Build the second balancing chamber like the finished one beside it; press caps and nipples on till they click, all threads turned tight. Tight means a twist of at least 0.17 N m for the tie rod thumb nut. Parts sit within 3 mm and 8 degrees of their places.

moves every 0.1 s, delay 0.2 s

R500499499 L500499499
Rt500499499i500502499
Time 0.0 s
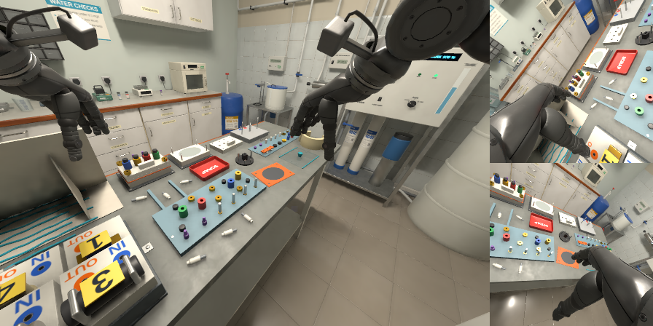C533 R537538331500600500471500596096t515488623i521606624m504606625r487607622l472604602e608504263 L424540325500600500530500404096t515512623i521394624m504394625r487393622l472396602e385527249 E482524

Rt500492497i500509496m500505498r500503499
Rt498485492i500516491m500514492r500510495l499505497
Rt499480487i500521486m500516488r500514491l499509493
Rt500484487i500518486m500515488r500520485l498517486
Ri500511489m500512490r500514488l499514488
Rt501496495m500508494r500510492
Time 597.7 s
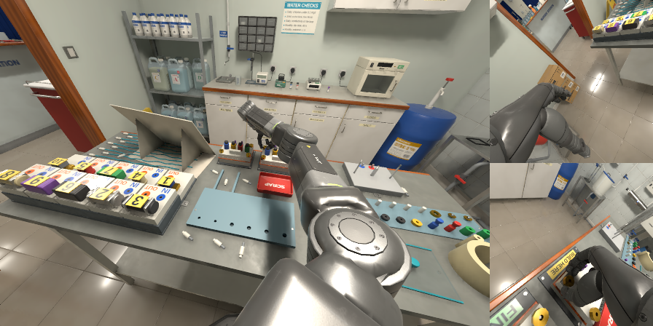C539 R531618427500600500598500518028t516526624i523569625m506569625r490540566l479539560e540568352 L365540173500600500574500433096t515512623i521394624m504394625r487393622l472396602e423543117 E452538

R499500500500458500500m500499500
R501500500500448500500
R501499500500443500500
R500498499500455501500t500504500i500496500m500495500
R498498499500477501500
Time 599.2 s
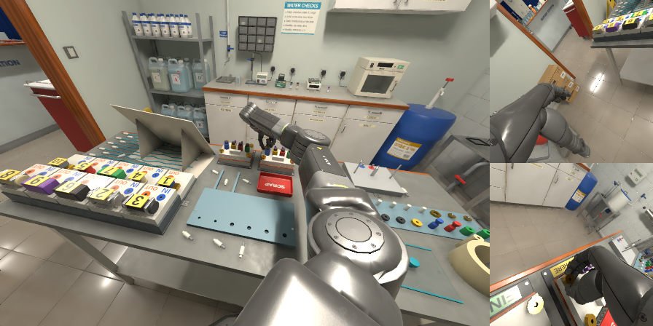C539 R530618427500600500595500531011t509534623i524560624m505561625r490540564l479539557e550569351 L365540173500600500574500433096t515512623i521394624m504394625r487393622l472396602e423543117 E452538

R500499500500517500500t515530486i497487495m498483492r500500497l500500498
R499499501500516500500t515527489i497489496m495486493r500500497l500500498
R498499502500516500500t515520493i498492497m496489495l500501498
R499499500500512500500t516515495i498495498m499492496r500501497l500501498
Rt515512497i499496499m499493498l500501498
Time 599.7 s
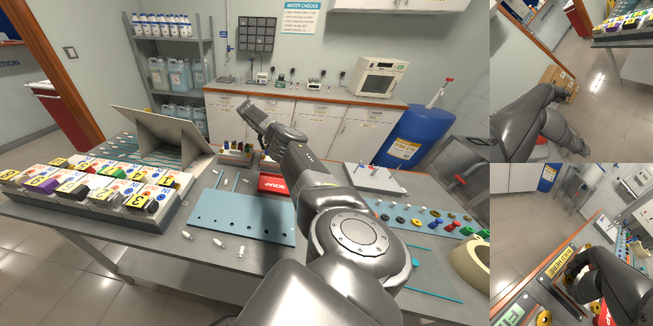C539 R531618427500600500600500499011t507534623i524559624m507560625r491540559l479540554e533568353 L365540173500600500574500433096t515512623i521394624m504394625r487393622l472396602e423543117 E452538

Rm499491497
R500499501501501500500t515515495i498491497m499490496r499501499l500501499
hold
R500499502500500500500t514516494r499502499
Rt515519493i497489496
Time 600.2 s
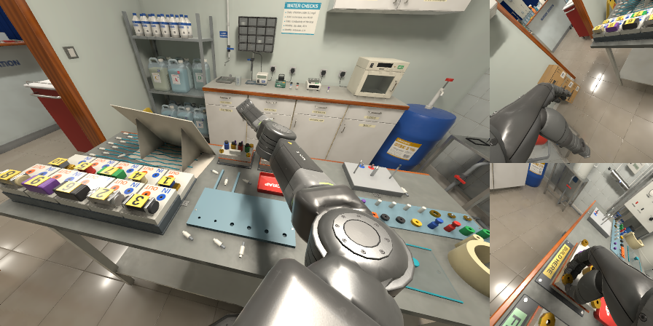C539 R530618427500600500600500491012t510534623i524561625m506559625r490541557l478541551e524565353 L365540173500600500574500433096t515512623i521394624m504394625r487393622l472396602e423543117 E452538

Rt516520493m500492496
Rt516521493i497488496m500491496
Rt511514496i498492497m500494497
Rt503503499i500498499m500499499
R501500503500499500500t500499500i500501500m500501500
Rt500498500i500501500m500501500
R501499502501499500500t502498500i500502500m500502500
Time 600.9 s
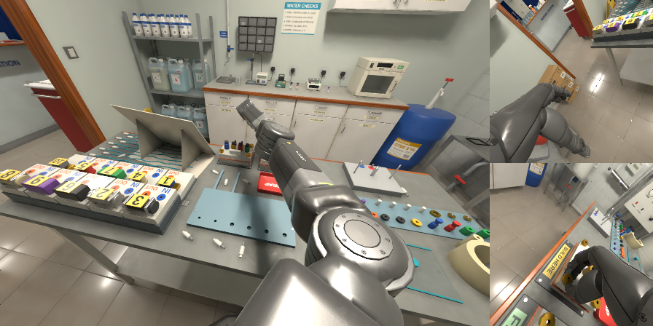C539 R531618427500600500600500491012t510533623i524562625m506559625r490542556l478542551e523565353 L365540173500600500574500433096t515512623i521394624m504394625r487393622l472396602e423543117 E452538

Rt502498500i500503500m500502500
Rt503495500i500506500m500506500r500499502l500499501
Rt505495500i500504500m500507500r501497503l500500503
Rt506495501r500498506l500499503
Rt503498501r500499504l501498506
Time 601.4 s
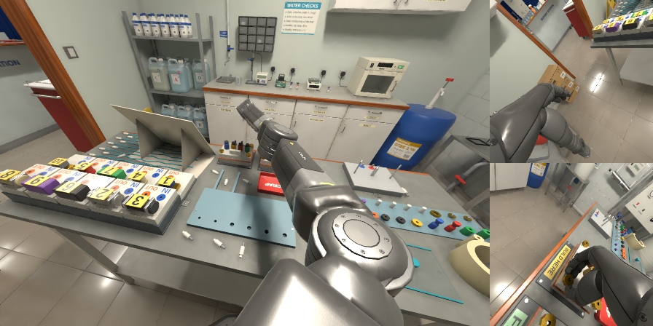C539 R531618427500600500600500492021t510529623i524566625m506563625r490542556l478542551e525566352 L365540173500600500574500433096t515512623i521394624m504394625r487393622l472396602e423543117 E452538

R501495500r500500503
R501485500m501503501r500500502l500500503
R501473500500499500500r500500502l500500502
R500463500500498500500m500500501r500500502
R500462500500495500500t500495500i500505500m500504500r500500502
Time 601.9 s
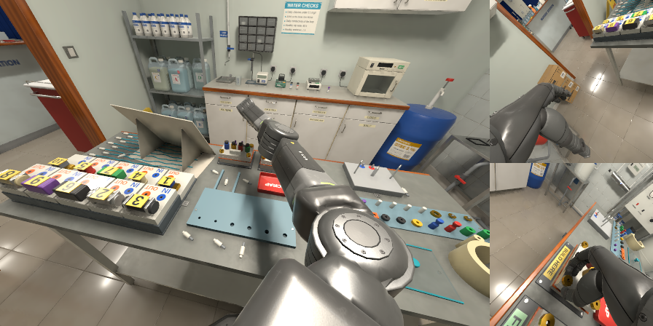C539 R531615427501600500600499492029t515525624i524568625m506569625r490540562l479539558e526565353 L365540173500600500574500433096t515512623i521394624m504394625r487393622l472396602e423543117 E452538

R499472500500488501500t500490500i500511501m500509500r500500502e529492502
R501481500499482500500t500485500i500516501m500514500e538496499
R503487499499480500500t500483500i500517500m500517500e537500498
R505487498500480500500t500482500i500517500m500518500
R511486495500480500500t500482500i500518500m500518500
